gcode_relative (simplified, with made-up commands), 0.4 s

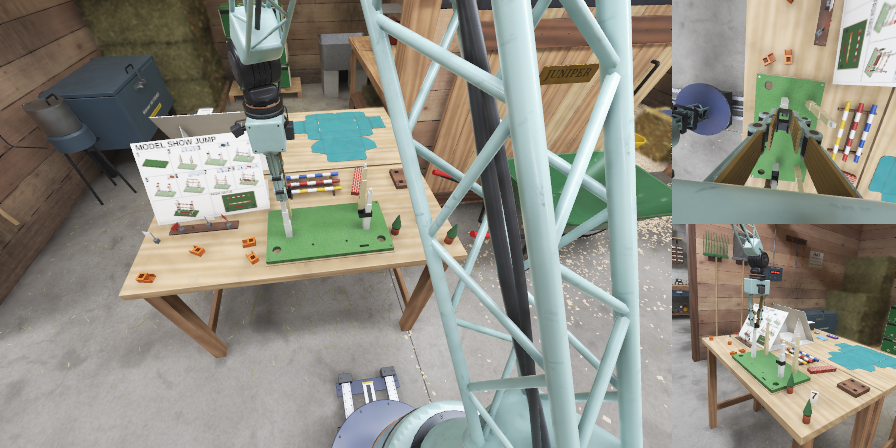R 649 399 237, 0 0 -100, 99 16 0, 25. Base. Camera 59 213 754, 66 2 -75, 4 -100 0

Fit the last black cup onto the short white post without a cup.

G91 G1 X0.5 Y0.1 Z-31.9 A0.0 B0.0 C0.0 S16.3
